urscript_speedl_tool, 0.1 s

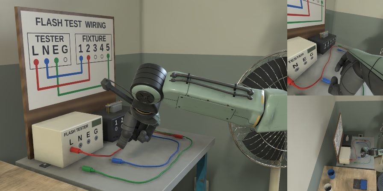R -51 294 759, -40 90 16, 37 0 93, 8, tips 22 37 129, 24 77 131, 8 53 90, -13 48 79. Base. Camera 1234, 0 20 98, 100 0 0

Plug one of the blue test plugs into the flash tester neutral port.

speedl(in_tool([0.005, 0.002, 0.098, -0.02, -0.30, -0.06]), a=5)
rq_move(237)
set_thumb([0.000, 0.000, 0.000])
set_index([0.000, 0.000, 0.000])
set_middle([0.000, 0.000, 0.000])
set_ring([0.000, 0.000, 0.000])
set_base([0.000, 0.000, 0.00])
